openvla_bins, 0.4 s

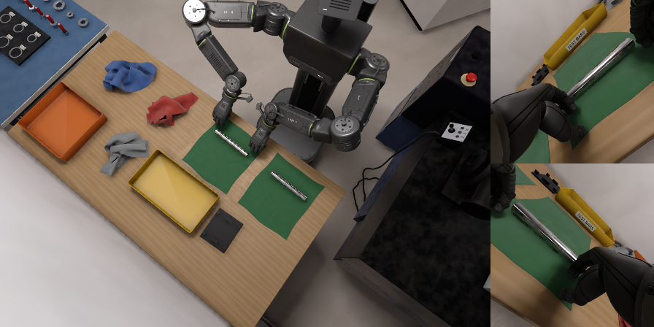R -88 -194 1359, 0 30 95, -62 75 -24, 28, tips 13 19 104, 18 60 105, 3 59 105, -10 60 102, -23 62 92. L 48 -88 1327, 0 30 95, 63 -74 23, 28, tips 12 -19 104, 18 -60 106, 3 -60 105, -10 -60 102, -23 -62 92. Base. Camera 2095, 0 -28 -96

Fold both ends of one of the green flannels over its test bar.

127 132 135 128 128 128 87 128 128 128 128 128 128 128 128 128 128 128 128 128 128 128 127 132 135 128 128 128 90 128 128 128 128 128 128 128 128 128 128 128 128 128 128 128 128 128 128
